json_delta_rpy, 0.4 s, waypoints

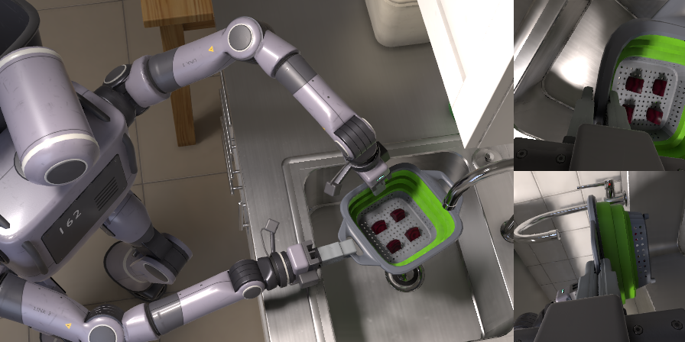R 615 237 1018, 59 81 -1, -1 0 -100, 6. L 579 395 1002, 25 19 -95, 92 -36 17, 17. Camera 786 -345 2480, -25 37 -89, 81 58 1

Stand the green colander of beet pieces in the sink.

{"right": {"position": {"x": -0.4, "y": 0.9, "z": -23.8}, "rotation": {"roll": -7.1, "pitch": 2.4, "yaw": -0.4}, "grip": 0.00}, "left": {"position": {"x": -1.1, "y": -0.5, "z": -41.0}, "rotation": {"roll": -6.9, "pitch": 2.3, "yaw": -0.3}, "grip": 0.00}}
